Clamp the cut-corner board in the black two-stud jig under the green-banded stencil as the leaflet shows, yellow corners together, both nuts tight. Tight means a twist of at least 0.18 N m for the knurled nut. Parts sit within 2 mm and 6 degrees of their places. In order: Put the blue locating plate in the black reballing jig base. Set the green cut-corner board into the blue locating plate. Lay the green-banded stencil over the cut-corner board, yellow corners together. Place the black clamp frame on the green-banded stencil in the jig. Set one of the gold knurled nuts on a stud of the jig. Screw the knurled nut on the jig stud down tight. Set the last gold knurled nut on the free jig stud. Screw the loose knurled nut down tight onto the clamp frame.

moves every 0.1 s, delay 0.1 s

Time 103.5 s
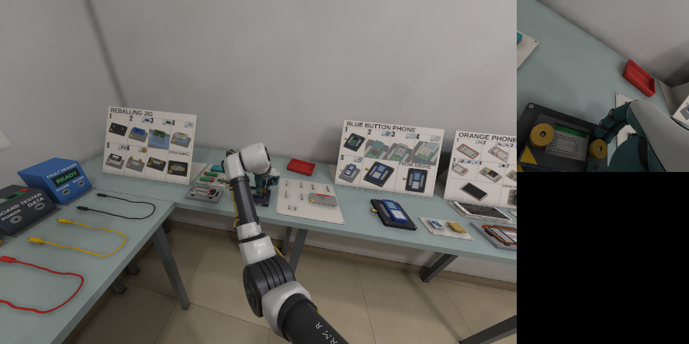C532 R509604384500600501546500589032t514523624i524570625m506570626r490541562l478540556e510599297

R499482499r500500501l500500501
R499484499r500500501l500500501
hold
hold
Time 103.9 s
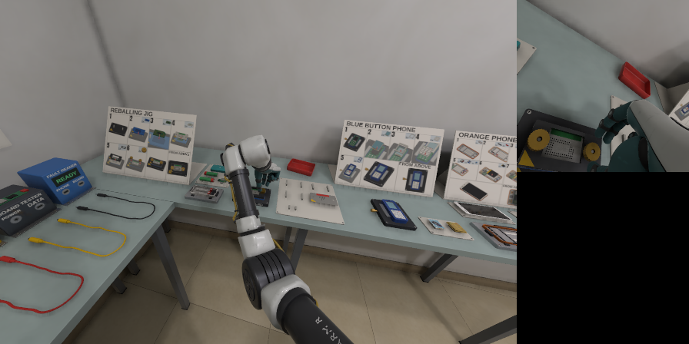C532 R509598384500600500546500589031t515524624i524570625m506570626r490540566l479539559e510596299

hold
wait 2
R501490496502498503500t500496500i500504500m500504499
R503482494503496507500
R507480491505494512500
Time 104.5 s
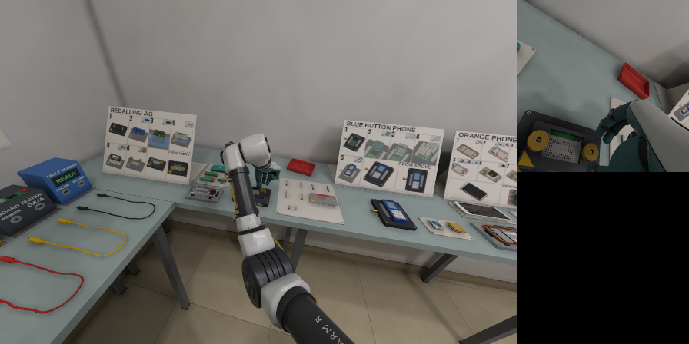C532 R509596384497600501545500589035t515522624i524572625m506572625r490540566l479539560e511596299

R509484489505493515500m500501500
R509489488505492517500t500499500
R508490489506491517500
R508491489506491517500
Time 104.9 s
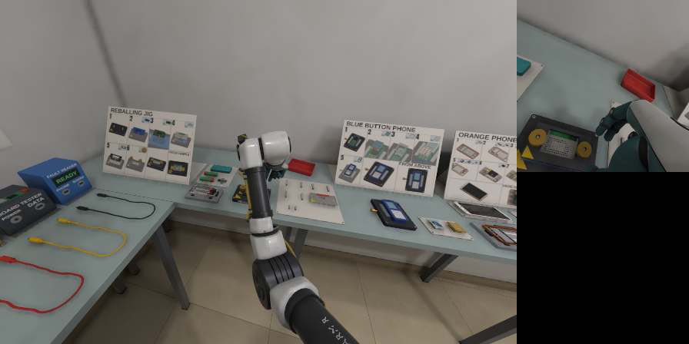C532 R512590380477597506536502593039t515520624i524574625m506574625r490540566l479539560e519602299

R508491489506492517500
R509492489506492518500
R509492488505492517500
R509492487505492516500
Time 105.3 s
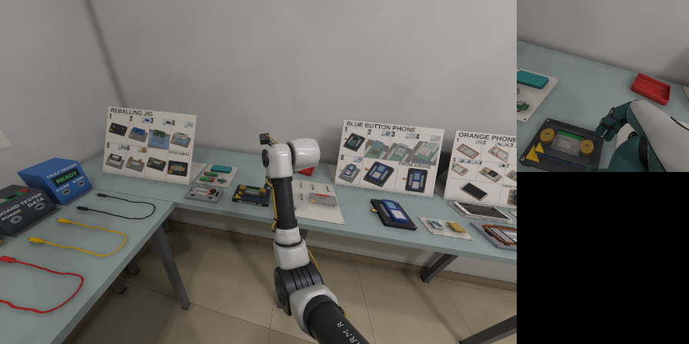C532 R514588377457590510526501597040t515519624i524574625m506574625r490540566l479539560e530607299

R508492487504493513500
R505494491503496508500
hold
R498498499500500501500
